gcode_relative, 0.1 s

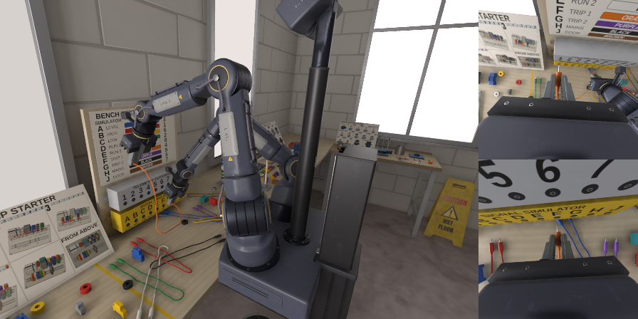R 605 -41 105, 46 -1 -89, 0 -100 1, 11. L 559 169 384, 50 0 -87, 0 -100 0, 11. Base. Camera -181 680 679, 47 -82 -32, -86 -51 4

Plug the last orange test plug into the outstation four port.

T1 G91 G1 X1.8 Y0.5 Z-9.0 A0.0 B0.0 C0.0 S0.0
T2 G91 G1 X0.0 Y0.0 Z0.0 A0.0 B0.0 C0.0 S0.3
